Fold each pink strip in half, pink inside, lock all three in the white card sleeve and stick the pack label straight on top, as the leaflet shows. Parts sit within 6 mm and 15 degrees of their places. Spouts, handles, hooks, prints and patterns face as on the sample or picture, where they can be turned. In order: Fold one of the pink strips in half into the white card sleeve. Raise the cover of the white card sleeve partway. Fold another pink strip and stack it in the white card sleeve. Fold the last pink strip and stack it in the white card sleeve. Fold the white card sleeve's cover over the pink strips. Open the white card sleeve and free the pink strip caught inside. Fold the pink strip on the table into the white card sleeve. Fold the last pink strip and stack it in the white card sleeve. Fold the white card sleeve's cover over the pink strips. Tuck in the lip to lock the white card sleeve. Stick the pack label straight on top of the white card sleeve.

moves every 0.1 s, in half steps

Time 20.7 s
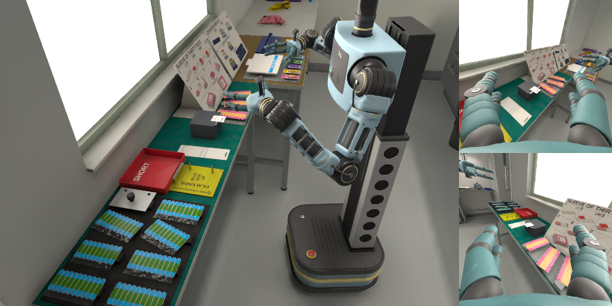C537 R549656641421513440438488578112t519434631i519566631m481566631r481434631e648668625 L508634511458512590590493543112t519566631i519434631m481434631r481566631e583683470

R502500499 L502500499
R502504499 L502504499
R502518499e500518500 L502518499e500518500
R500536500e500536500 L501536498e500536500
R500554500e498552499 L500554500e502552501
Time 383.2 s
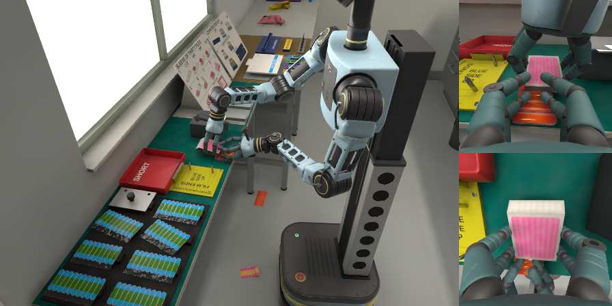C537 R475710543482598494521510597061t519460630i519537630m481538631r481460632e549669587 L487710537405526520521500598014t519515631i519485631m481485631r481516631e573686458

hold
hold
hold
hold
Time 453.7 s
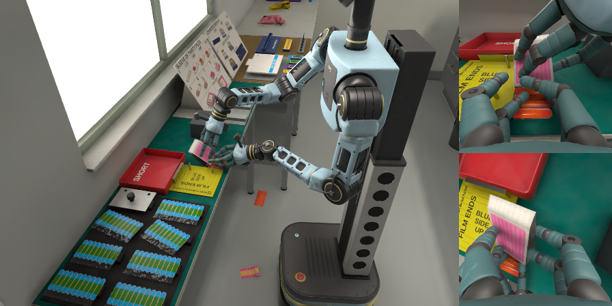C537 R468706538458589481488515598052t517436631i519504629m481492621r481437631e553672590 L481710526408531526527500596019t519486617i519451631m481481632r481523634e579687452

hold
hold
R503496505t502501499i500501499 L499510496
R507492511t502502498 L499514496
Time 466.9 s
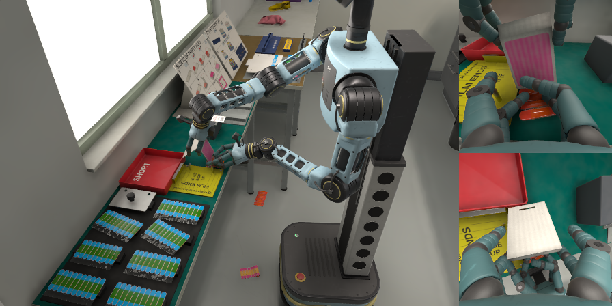C537 R464694525485593534537473589094t517447631i519557631m481542631r481464631e533645553 L479710525407531521522500598037t519486617i519434631m481482631r481518631e580687455

Rt502491500i500500501m500507500r500485499
Rm500509500
Rt501491499i500500501m500510499r500485498
Rt500490498i500501501m500507500r500493500
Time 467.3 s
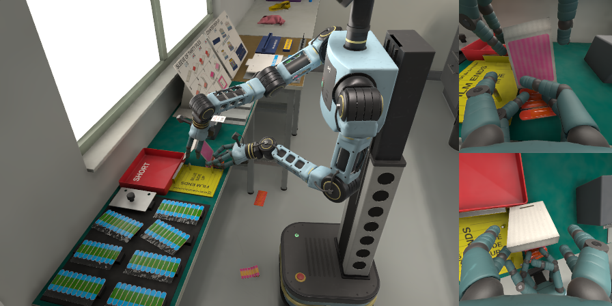C537 R464694525485593534537473589104t519438631i519558632m481549631r481452630e533645553 L479710525407531521522500598037t519486617i519434631m481482631r481518631e580687455

Rt500490498i500502501m500505501r500499501
Rt500493498i500503500r500502501
Ri500504499m500504500
Ri500505499m500506500
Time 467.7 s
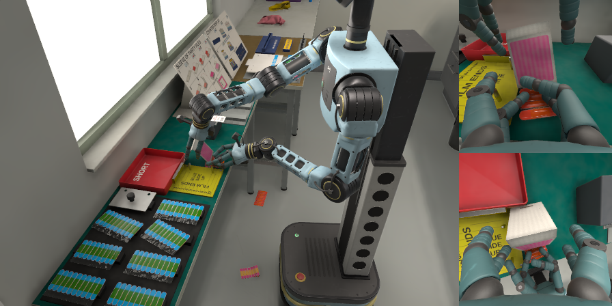C537 R464694525485593534537473589112t519429629i519561632m481555632r481450631e533645553 L479710525407531521522500598037t519486617i519434631m481482631r481518631e580687455

Ri500505499m500506499
Rm500505499
Rm500504499
Ri500501500
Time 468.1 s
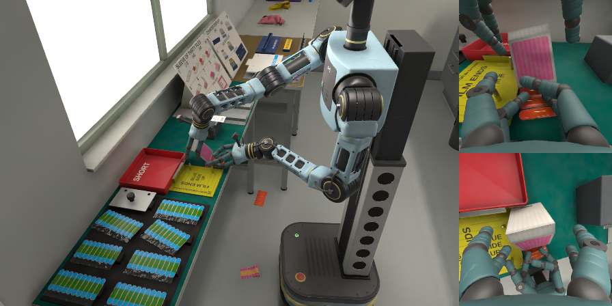C537 R464694525485593534537473589112t519429629i519565631m481560631r481451631e533645553 L479710525407531521522500598037t519486617i519434631m481482631r481518631e580687455

Rm500502500
hold
hold
hold
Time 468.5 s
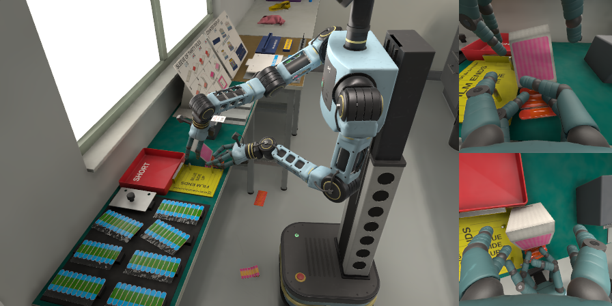C537 R464694525485593534537473589112t519429629i519566631m481562631r481451631e533645553 L479710525407531521522500598037t519486617i519434631m481482631r481518631e580687455

R504498501
hold
hold
hold
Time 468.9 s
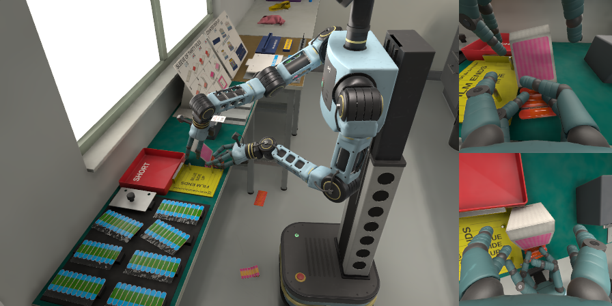C537 R464694525485593534537473589112t519429629i519566631m481562631r481451631e533645553 L479710525407531521522500598037t519486617i519434631m481482631r481518631e580687455

hold
L498500506500492500500
L497500510500486500500
R504498501 L495502511500484500500
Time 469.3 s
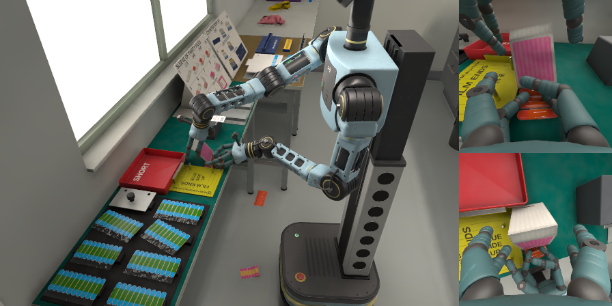C537 R464694525485593534537473589112t519429629i519566631m481562631r481451631e533645553 L479710525407531518519500598037t519486617i519434631m481482631r481518631e580687458

L497506510500488500500
L498508506500492500500
L499510502
L499510502
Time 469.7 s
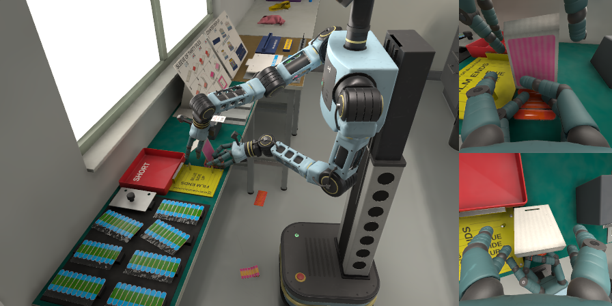C537 R464694525485593534537473589112t519429629i519566631m481562631r481451631e533645553 L478711526406531512513500599037t519486617i519434631m481482631r481518631e579686462

L500512500
Lm500499500
hold
hold
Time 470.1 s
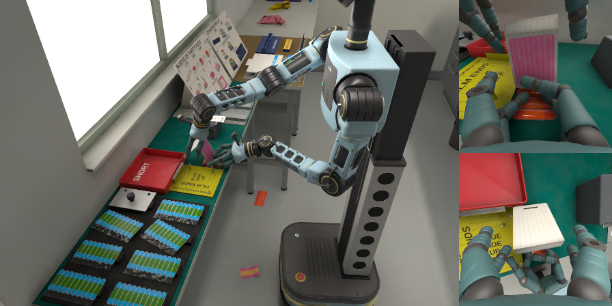C537 R464694525485593534537473589112t519429629i519566631m481562631r481451631e533645553 L478711527405530512513500599037t519486617i519434631m481482631r481518631e579686462

Lm500499501r500502501
hold
hold
hold
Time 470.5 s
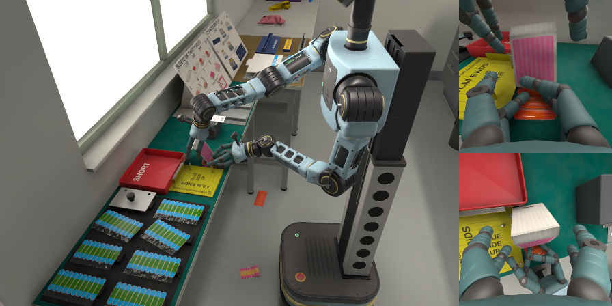C537 R464694525485593534537473589112t519429629i519566631m481562631r481451631e533645553 L478711526405530512513500599037t519486617i519434631m481482631r481518631e579686462

hold
hold
hold
hold
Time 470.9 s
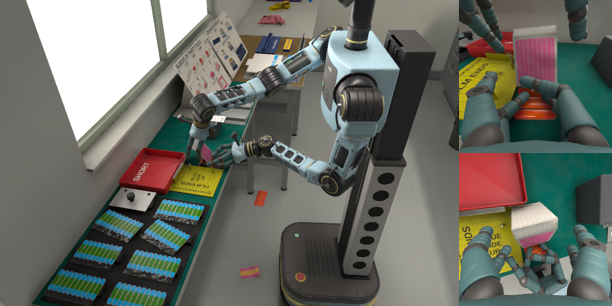C537 R464694525485593534537473589112t519429629i519566631m481562631r481451631e533645553 L478711527405530512513500599037t519486617i519434631m481482631r481518631e579686462

hold
hold
hold
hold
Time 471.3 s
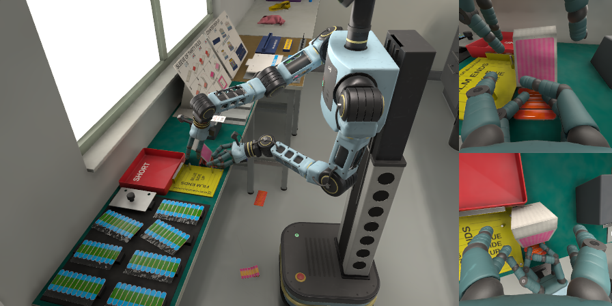C537 R464694525485593534537473589112t519429629i519566631m481562631r481451631e533645553 L478711527405530512513500599037t519486617i519434631m481482631r481518631e579686462

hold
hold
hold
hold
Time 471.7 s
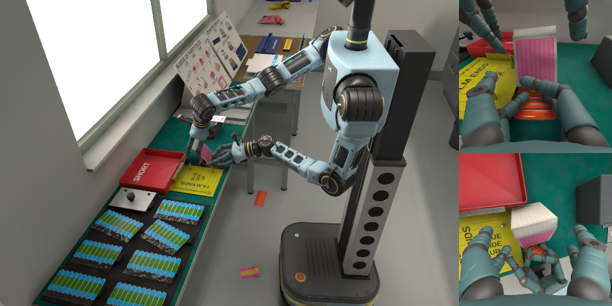C537 R464694525485593534537473589112t519429629i519566631m481562631r481451631e533645553 L478711527405530512513500599037t519486617i519434631m481482631r481518631e579686462

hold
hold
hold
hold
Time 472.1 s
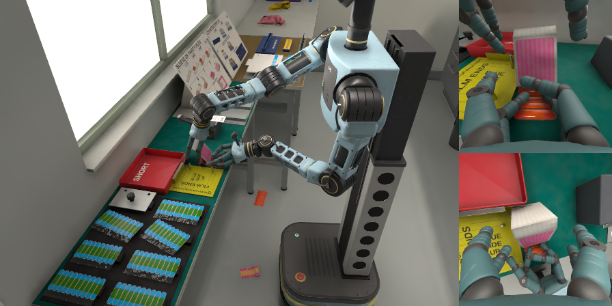C537 R464694525485593534537473589112t519429629i519566631m481562631r481451631e533645553 L478711527405530512513500599037t519486617i519434631m481482631r481518631e579686462

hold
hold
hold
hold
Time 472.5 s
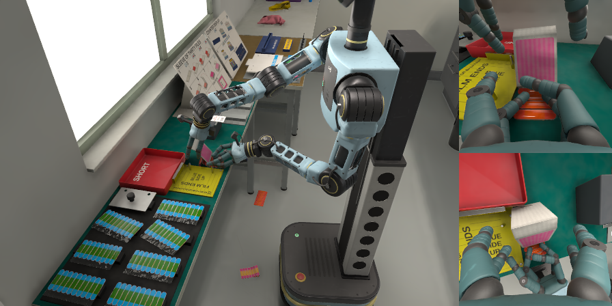C537 R464694525485593534537473589112t519429629i519566631m481562631r481451631e533645553 L478711527405530512513500599037t519486617i519434631m481482631r481518631e579686462

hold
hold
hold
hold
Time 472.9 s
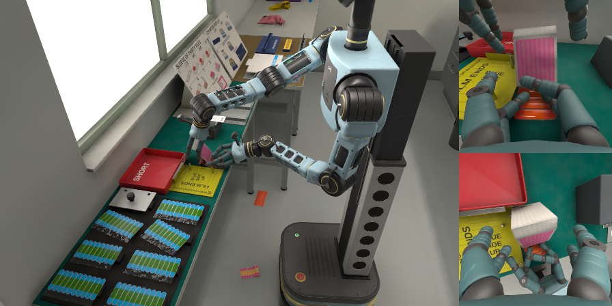C537 R464694525485593534537473589112t519429629i519566631m481562631r481451631e533645553 L478711527405530512513500599037t519486617i519434631m481482631r481518631e579686462

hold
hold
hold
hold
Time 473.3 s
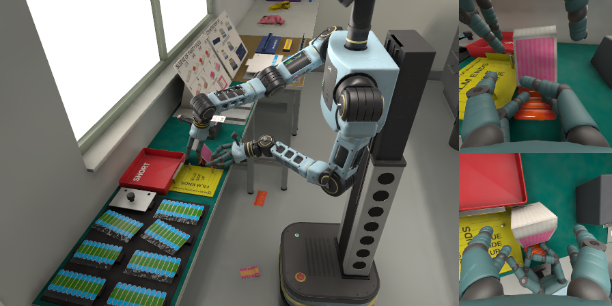C537 R464694525485593534537473589112t519429629i519566631m481562631r481451631e533645553 L478711527405530512513500599037t519486617i519434631m481482631r481518631e579686462

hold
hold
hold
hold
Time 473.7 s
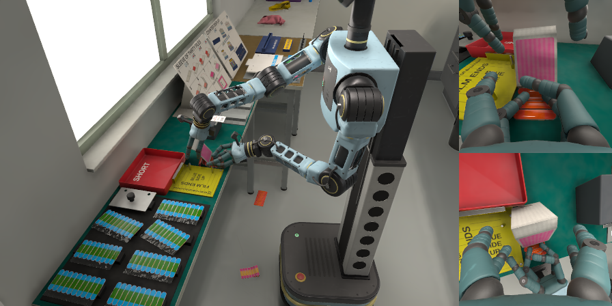C537 R464694525485593534537473589112t519429629i519566631m481562631r481451631e533645553 L478711527405530512513500599037t519486617i519434631m481482631r481518631e579686462

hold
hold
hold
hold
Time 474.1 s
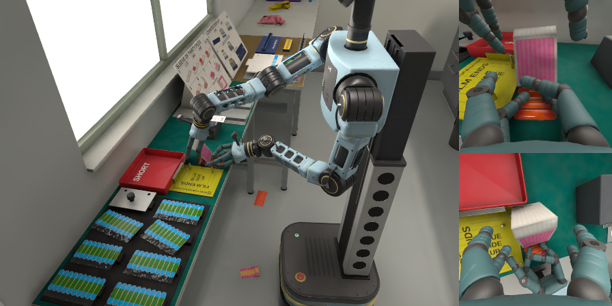C537 R464694525485593534537473589112t519429629i519566631m481562631r481451631e533645553 L478711527405530512513500599037t519486617i519434631m481482631r481518631e579686462

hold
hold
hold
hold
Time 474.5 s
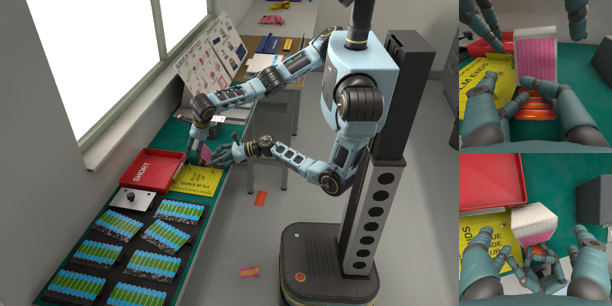C537 R464694525485593534537473589112t519429629i519566631m481562631r481451631e533645553 L478711527405530512513500599037t519486617i519434631m481482631r481518631e579686462

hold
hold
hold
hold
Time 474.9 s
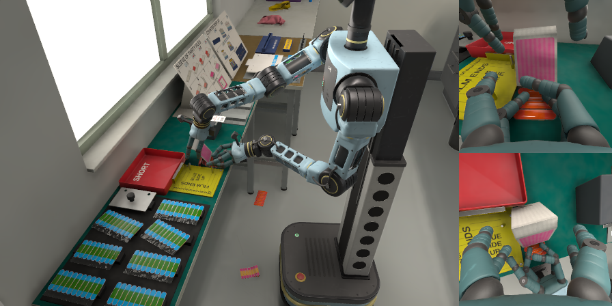C537 R464694525485593534537473589112t519429629i519566631m481562631r481451631e533645553 L478711527405530512513500599037t519486617i519434631m481482631r481518631e579686462

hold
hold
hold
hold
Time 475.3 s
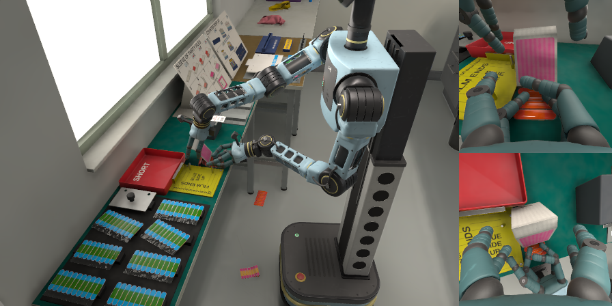C537 R464694525485593534537473589112t519429629i519566631m481562631r481451631e533645553 L478711527405530512513500599037t519486617i519434631m481482631r481518631e579686462

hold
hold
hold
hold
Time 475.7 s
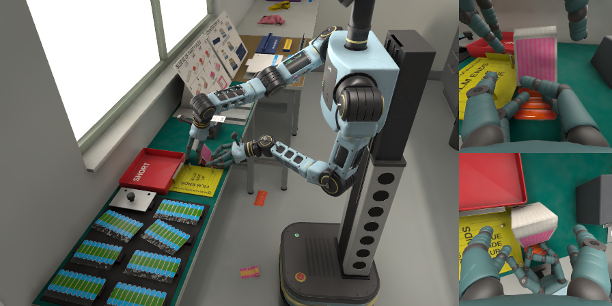C537 R464694525485593534537473589112t519429629i519566631m481562631r481451631e533645553 L478711527405530512513500599037t519486617i519434631m481482631r481518631e579686462

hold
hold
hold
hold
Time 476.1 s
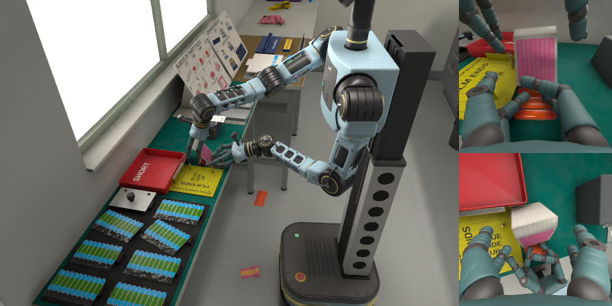C537 R464694525485593534537473589112t519429629i519566631m481562631r481451631e533645553 L478711527405530512513500599037t519486617i519434631m481482631r481518631e579686462

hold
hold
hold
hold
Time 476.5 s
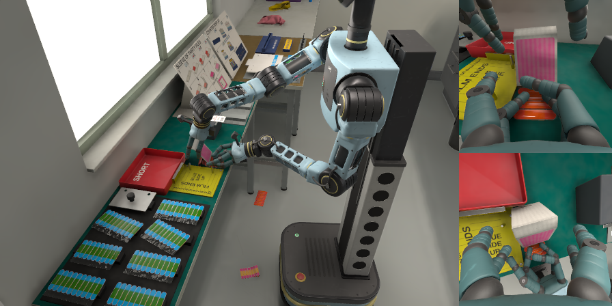C537 R464694525485593534537473589112t519429629i519566631m481562631r481451631e533645553 L478711527405530512513500599037t519486617i519434631m481482631r481518631e579686462

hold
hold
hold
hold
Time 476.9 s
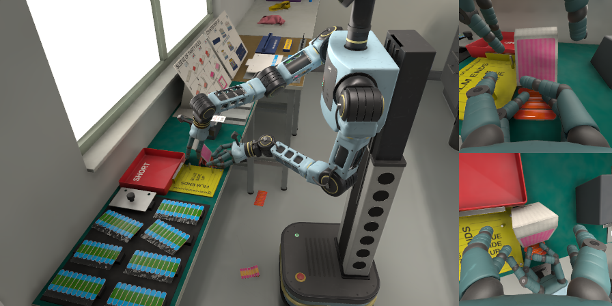C537 R464694525485593534537473589112t519429629i519566631m481562631r481451631e533645553 L478711527405530512513500599037t519486617i519434631m481482631r481518631e579686462

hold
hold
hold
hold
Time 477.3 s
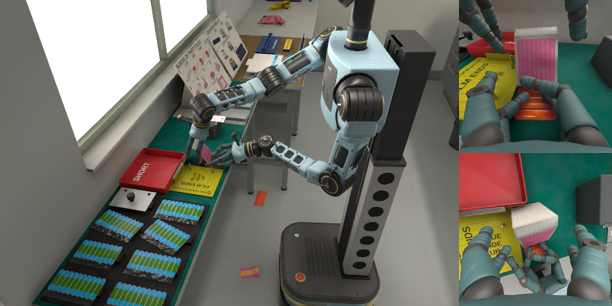C537 R464694525485593534537473589112t519429629i519566631m481562631r481451631e533645553 L478711527405530512513500599037t519486617i519434631m481482631r481518631e579686462

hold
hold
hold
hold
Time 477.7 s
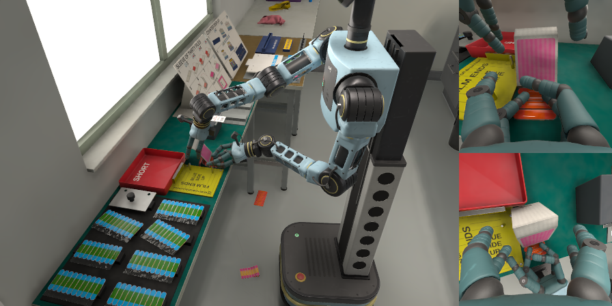C537 R464694525485593534537473589112t519429629i519566631m481562631r481451631e533645553 L478711527405530512513500599037t519486617i519434631m481482631r481518631e579686462

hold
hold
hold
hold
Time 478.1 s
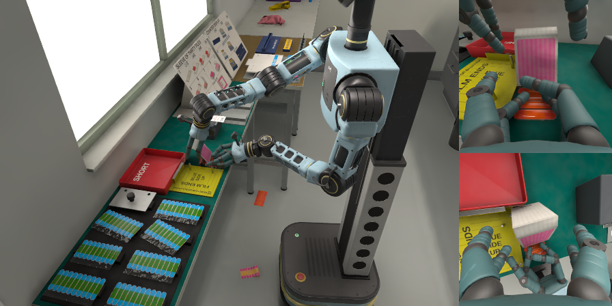C537 R464694525485593534537473589112t519429629i519566631m481562631r481451631e533645553 L478711527405530512513500599037t519486617i519434631m481482631r481518631e579686462

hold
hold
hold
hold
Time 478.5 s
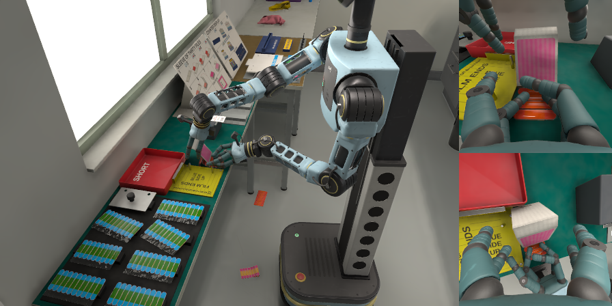C537 R464694525485593534537473589112t519429629i519566631m481562631r481451631e533645553 L478711527405530512513500599037t519486617i519434631m481482631r481518631e579686462

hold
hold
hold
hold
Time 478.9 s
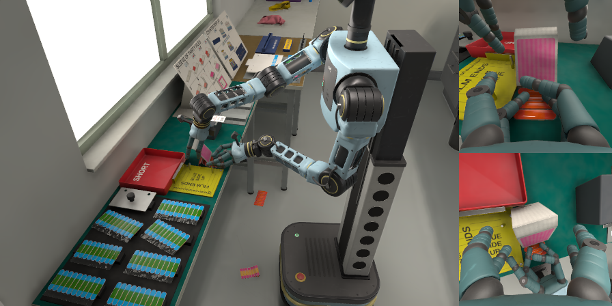C537 R464694525485593534537473589112t519429629i519566631m481562631r481451631e533645553 L478711527405530512513500599037t519486617i519434631m481482631r481519631e579686462

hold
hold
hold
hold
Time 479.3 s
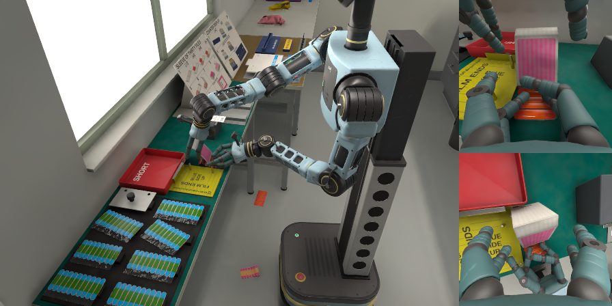C537 R464694525485593534537473589112t519429629i519566631m481562631r481451631e533645553 L478711527405530512513500599037t519486617i519434631m481482631r481519631e579686462

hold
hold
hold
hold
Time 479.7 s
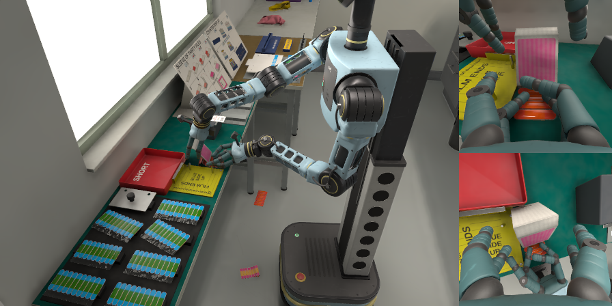C537 R464694525485593534537473589112t519429629i519566631m481562631r481451631e533645553 L478711527405530512513500599037t519486617i519434631m481482631r481519631e579686462

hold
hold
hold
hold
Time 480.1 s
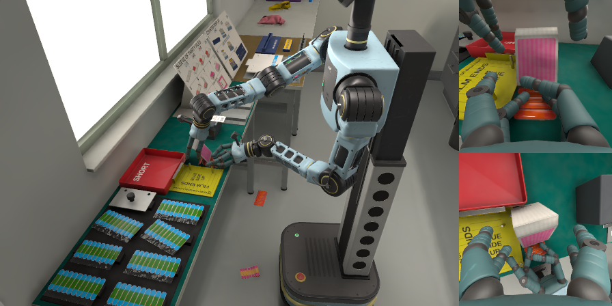C537 R464694525485593534537473589112t519429629i519566631m481562631r481451631e533645553 L478711527405530512513500599037t519486617i519434631m481482631r481519631e579686462

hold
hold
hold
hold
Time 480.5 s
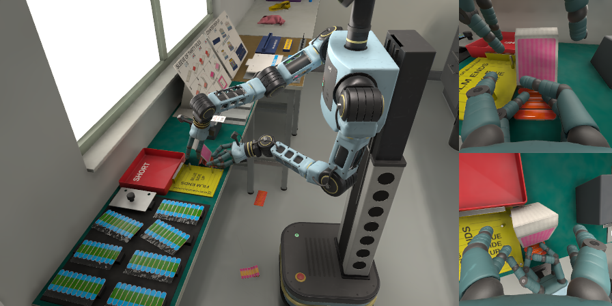C537 R464694525485593534537473589112t519429629i519566631m481562631r481451631e533645553 L478711527405530512513500599037t519486617i519434631m481482631r481519631e579686462

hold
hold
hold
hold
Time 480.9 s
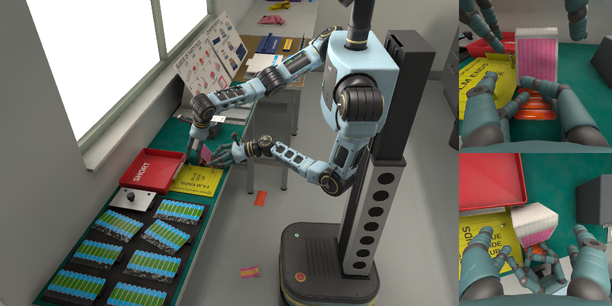C537 R464694525485593534537473589112t519429629i519566631m481562631r481451631e533645553 L478711527405530512513500599037t519486617i519434631m481482631r481519631e579686462

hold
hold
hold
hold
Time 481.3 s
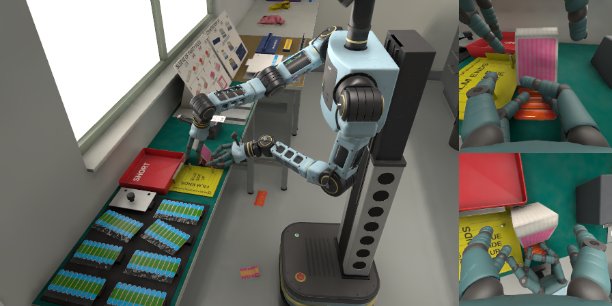C537 R464694525485593534537473589112t519429629i519566631m481562631r481451631e533645553 L478711527405530512513500599037t519486617i519434631m481482631r481519631e579686462

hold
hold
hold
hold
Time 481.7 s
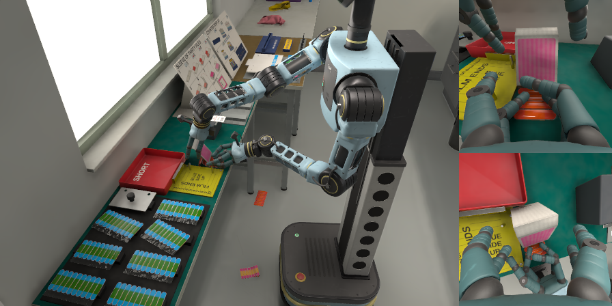C537 R464694525485593534537473589112t519429629i519566631m481562631r481451631e533645553 L478711527405530512513500599037t519486617i519434631m481482631r481519631e579686462

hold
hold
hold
R500508506490492497500
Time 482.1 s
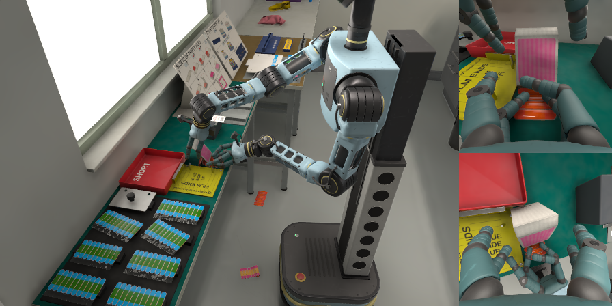C537 R464694525485593534537473589112t519429629i519566631m481562631r481451631e533645553 L478711527405530512513500599037t519486617i519434631m481482631r481519631e579686462

R498514512481482494500
R497520518471474491500
R496520522467472492500
R496520520469472493500
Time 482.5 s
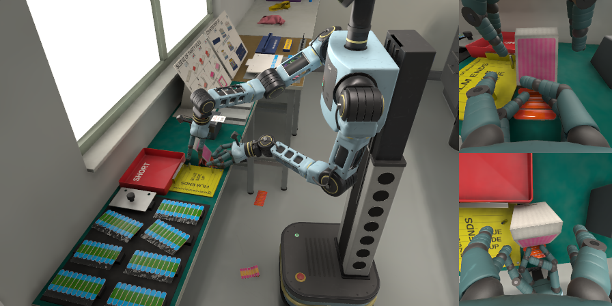C537 R464697527485597517523487596112t519428629i519566631m481562631r481451631e534651560 L478711527405530512513500599037t519486617i519434631m481482631r481519631e579686462

R497518518473476494500
R497512511482484497500
hold
hold
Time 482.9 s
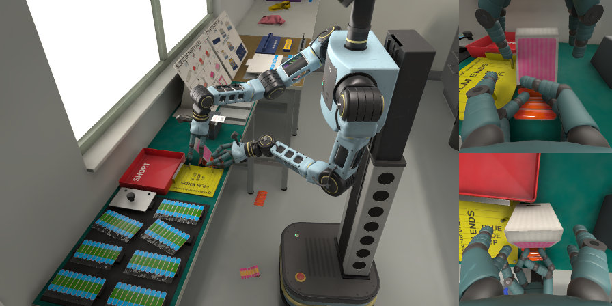C537 R463699529486599506514496599112t519428629i519566631m481562631r481451631e535654566 L478711527405530512513500599037t519486617i519434631m481482631r481519631e579686462

hold
Lm500499500r500499499
hold
Lm500498500
Lr500499499
R501502498 Lm500497500
Lr500499500
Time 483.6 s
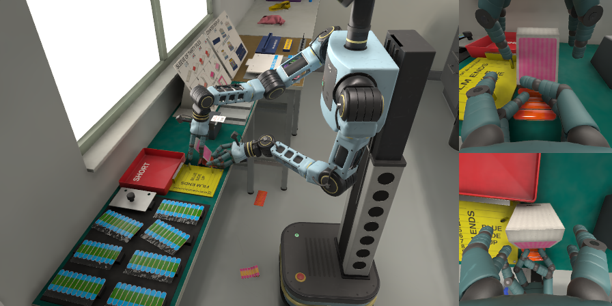C537 R463699529486599506514496599112t519428629i519566631m481562631r481451631e535654566 L477711527405530512513500599037t519486617i519434631m481482631r481518630e579686462

hold
hold
Rt500507502i500499499
Rt500514503i500493501
Rt500521505i500490502
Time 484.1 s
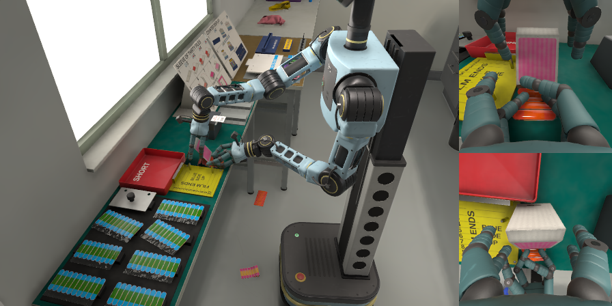C537 R463699529486599506514496599112t519432630i519565631m481562631r481451631e535654565 L477711527405530513513500599037t519486617i519434631m481482630r481518631e579686462

Rt500520503i500488503
Rt500519501i500488502
Rt500515498i500490501
Rt500511498i500492500
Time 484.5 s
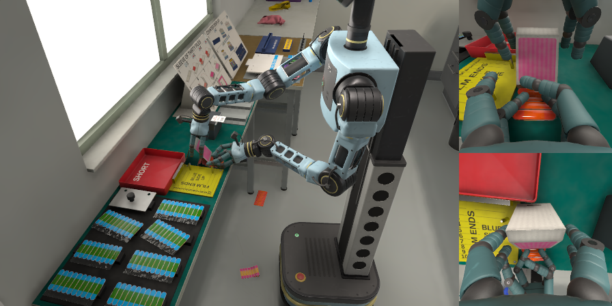C537 R463699529486599506514496599077t519458633i519551634m481562631r481451631e535654565 L477711527405530513513500599037t519486617i519434631m481482630r481518631e579686462

Ri500493499
Ri500493499
Rt500502499i500493499
Rt500503499i500493499
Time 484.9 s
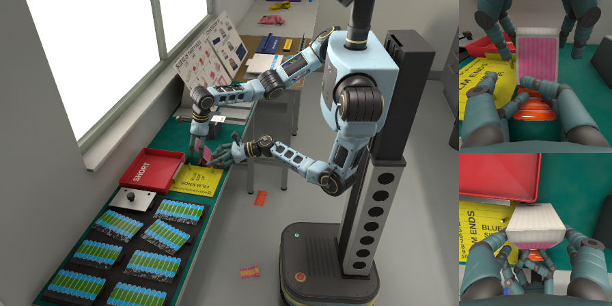C537 R463699529486599506514496599064t519464631i519543633m481562631r481451631e535654565 L477711527405530513513500599037t519486617i519434631m481482630r481518631e579686462

Rt500503499i500493498
Rt500503500
Ri500493498
R504496499t500501501i500491498
